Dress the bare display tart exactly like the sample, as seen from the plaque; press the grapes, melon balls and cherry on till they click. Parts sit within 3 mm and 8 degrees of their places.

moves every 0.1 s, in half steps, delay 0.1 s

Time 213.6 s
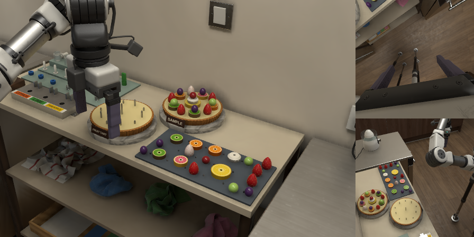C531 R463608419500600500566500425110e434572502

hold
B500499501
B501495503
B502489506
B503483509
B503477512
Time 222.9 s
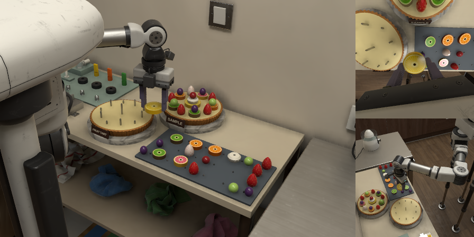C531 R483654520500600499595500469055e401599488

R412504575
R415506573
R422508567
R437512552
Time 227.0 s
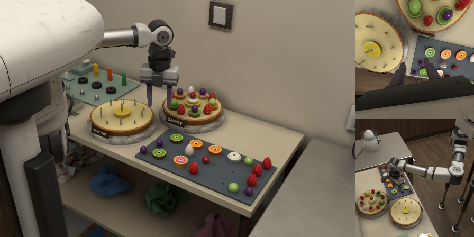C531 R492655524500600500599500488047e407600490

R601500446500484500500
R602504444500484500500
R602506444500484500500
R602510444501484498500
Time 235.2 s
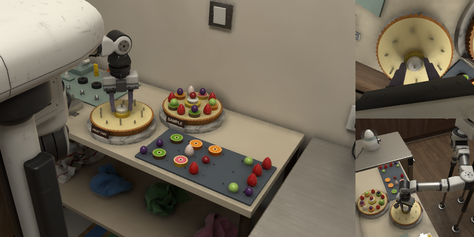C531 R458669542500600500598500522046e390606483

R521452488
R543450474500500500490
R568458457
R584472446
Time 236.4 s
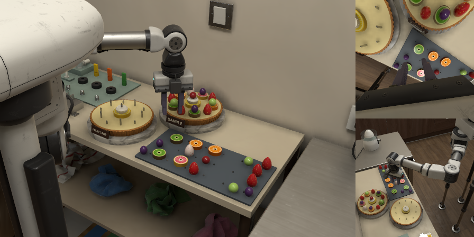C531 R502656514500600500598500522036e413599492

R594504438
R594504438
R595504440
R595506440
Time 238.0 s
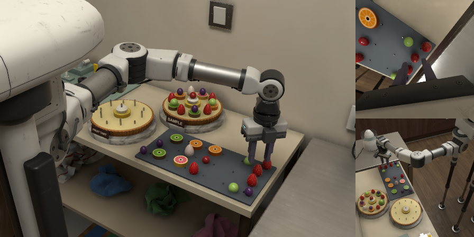C531 R562671477500600500598500522036e472605488

hold
R500500500
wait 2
R501514498
R503530499
R502546501
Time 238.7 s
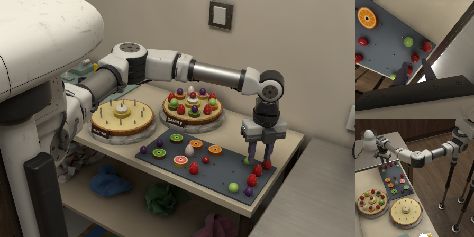C531 R562672477500600500598500522036e472606488

R500548500
R498536499
R500520500
R500508500
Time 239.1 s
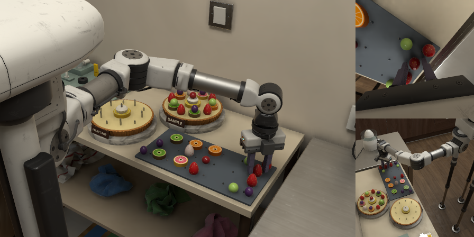C531 R562680477500600500598500522036e473610488

hold
hold
R500500500500500500479
hold
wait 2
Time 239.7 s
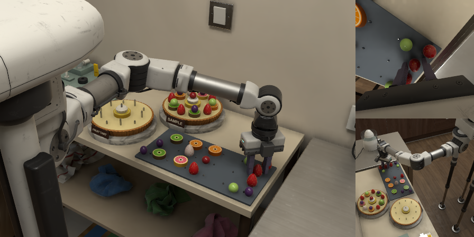C531 R562682477500600500598500522036e473611488

hold
hold
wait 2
R500482500
R495460504
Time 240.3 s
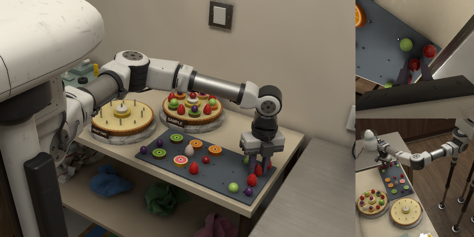C531 R562682477500600500598500522026e473611488

R478434514
R456420525e453466519
R435424538
R416440547
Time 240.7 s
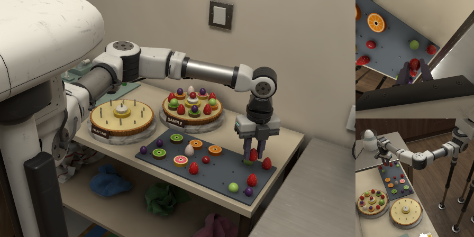C531 R556668481501600500598499522026e468605490

R407456553
R404466555
R401476555
R400482557
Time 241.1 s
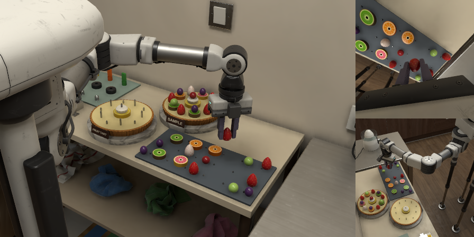C531 R537659491500600500598499522026e449600494

R400486557
R400490557
R400492557
R400494557
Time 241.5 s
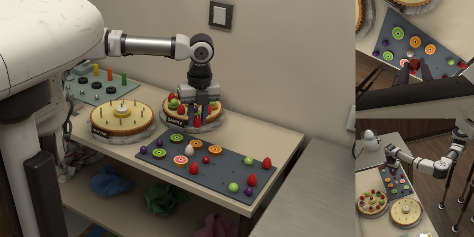C531 R516657502500600500598500522026e428598495

R400496557
R400500557
R399502559
R399502559
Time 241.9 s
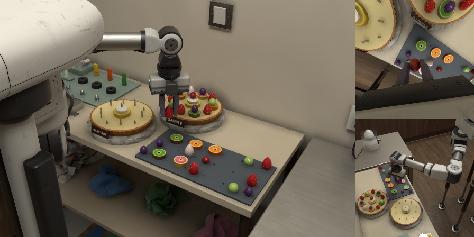C531 R495656514500600500598500522026e410598491

R401504555
R407508553e442514475
R425514541
R448516530
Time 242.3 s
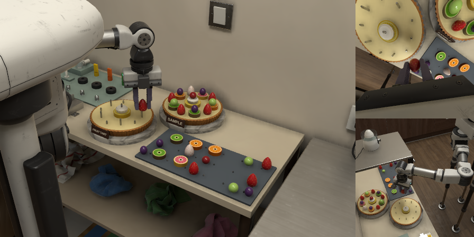C531 R475657525500600500598500522026e395599485

R474516516
R491514506
R500508500
hold
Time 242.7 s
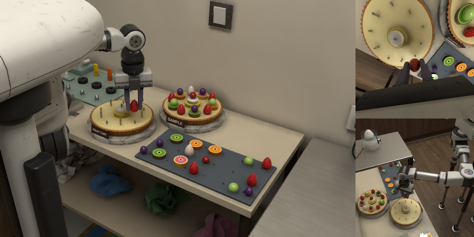C531 R470660527500600500598500522026e391602483

R501500498
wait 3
R501512498
R501526498
R501540498
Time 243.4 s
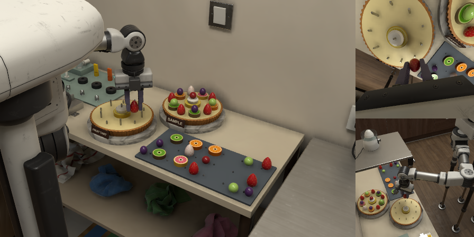C531 R470660527500600500598500522026e391602483

R500544500
R500538500
R500530500
R500520500
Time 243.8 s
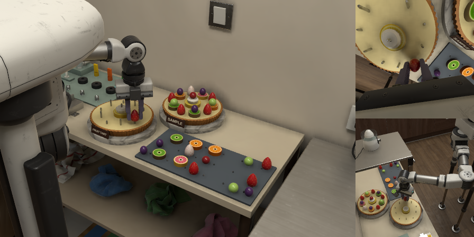C531 R470669527500600500598500522026e391606484

R501514498
hold
hold
hold
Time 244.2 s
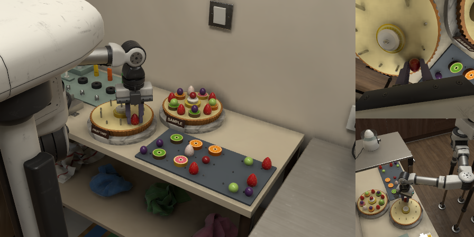C531 R470672527500600501598500522026e391607484

R501500498498500499510
R501500498498500499508
hold
hold
hold
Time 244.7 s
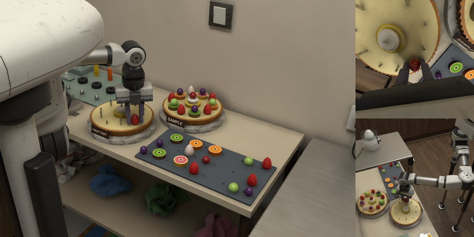C531 R470672527500600500598500522036e391608484

hold
R500492500
R500474500
R500452500500502500500
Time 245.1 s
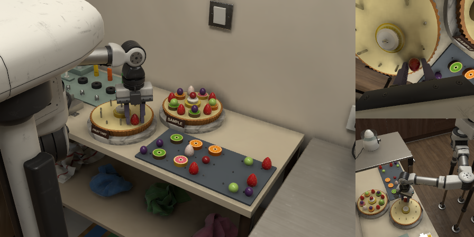C531 R470672527500600500598500522034e391607484

R501432498500504500500
R517430483500506500500
R541446455500508500500
R562468431500510500500
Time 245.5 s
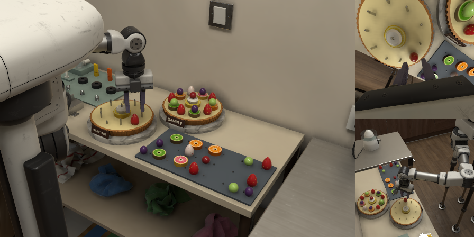C531 R470661527500600500598500520034e391601483

R572484421500510500500
R576494419500510500500
R577500417500510500500
R577504417500512500500
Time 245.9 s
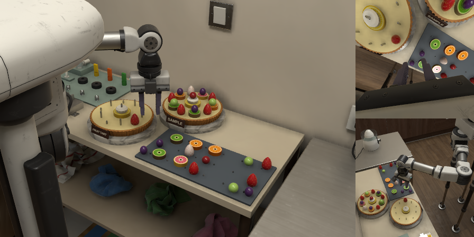C531 R485655511500600500599500513034e398598487

R577508417498512499500
R577512417498510499500
R575518416500510500500e577512522
R572530421500510500500
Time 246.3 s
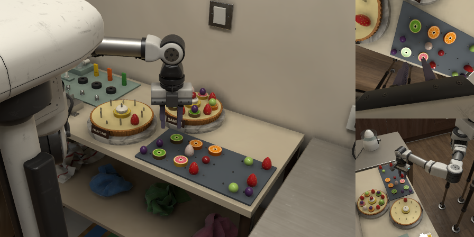C531 R499656496500600500600500506034e411597491

R565544428498510499500
R550550445498510499500
R530548467500508500500
R513540485
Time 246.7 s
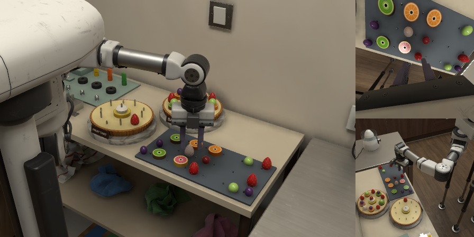C531 R515665480500600500600500498034e426601495

R503526495500502500500
R502514501
hold
hold
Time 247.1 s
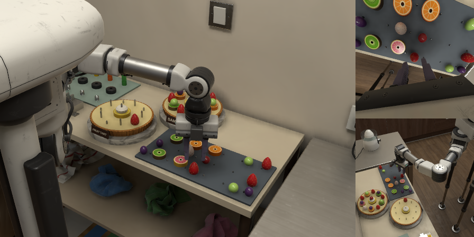C531 R517671478500600500600500495034e429604495

hold
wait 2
R498514499
R498530499
R498544499
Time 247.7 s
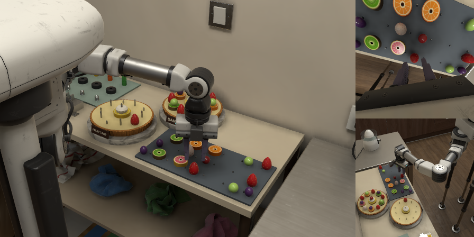C531 R517672478500600500600500495034e429605495

R500546500
R498536499
R500520500
R500508500
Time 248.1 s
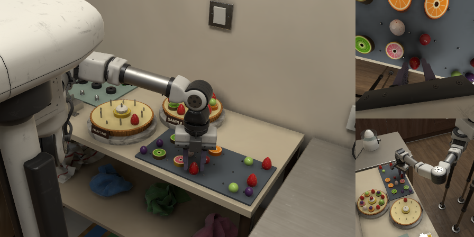C531 R516680478500600500600500495034e429609496

hold
hold
R500498500500500500480
hold
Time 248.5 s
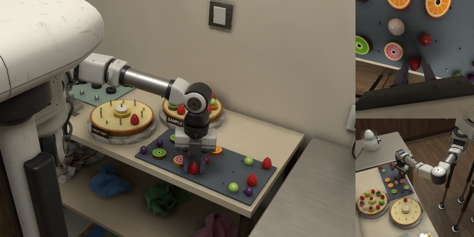C531 R516682478500600500600500495034e429610496

R500500500
hold
hold
hold
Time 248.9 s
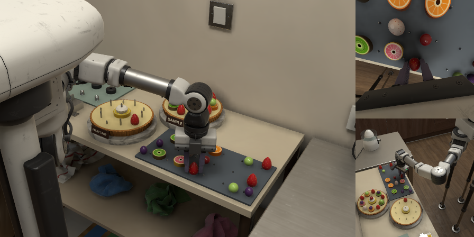C531 R516681478500600500600500495028e429609496

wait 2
R499480502
R495458504
R480430515
R461416529
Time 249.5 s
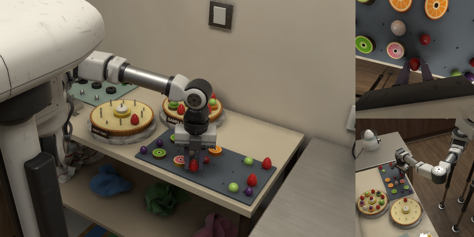C531 R516677478500600500600500495027e428607495

R439420545
R421438557
R411456565e403488474
R406468569
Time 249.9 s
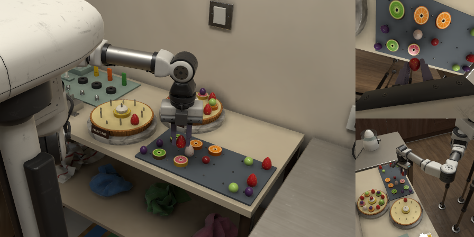C531 R504662486500600500600500495027e414599492

R404478568
R403484569
R405490570
R404494572
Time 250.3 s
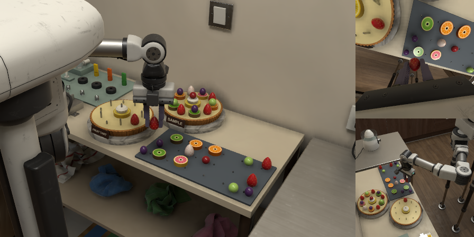C531 R485657500500600500600500495027e396598485

R402498571
R402500571
R403504569
R408508565
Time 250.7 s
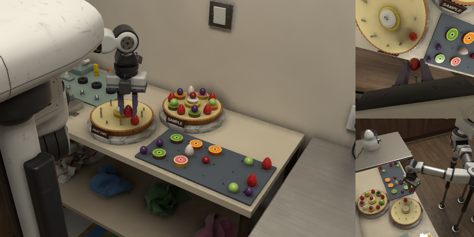C531 R464656514500600500600500495027e382599477

R426514554
R449518538
R475518519
R491516506
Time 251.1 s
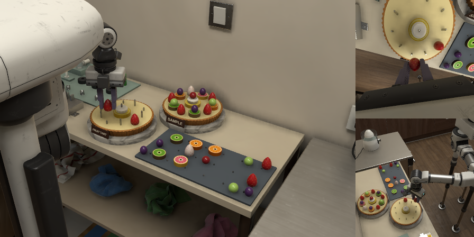C531 R449658525500600500600500495027e376601472

hold
hold
hold
hold
hold
